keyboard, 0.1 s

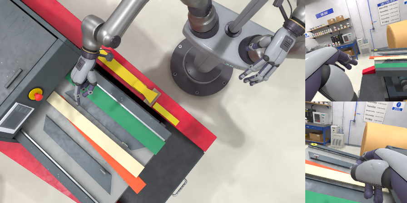R -241 929 99, 16 86 -49, -77 -20 -61, 0, tips 36 88 104, 30 127 131, 6 29 91, -11 26 83. L 314 800 180, -48 86 -21, 27 36 89, 106, tips 17 12 136, 28 -115 137, 6 -116 138, -18 -116 134. Camera 2075, -1 100 6, 100 1 0

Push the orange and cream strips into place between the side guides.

R> f1 s1 ring 0 1 -1
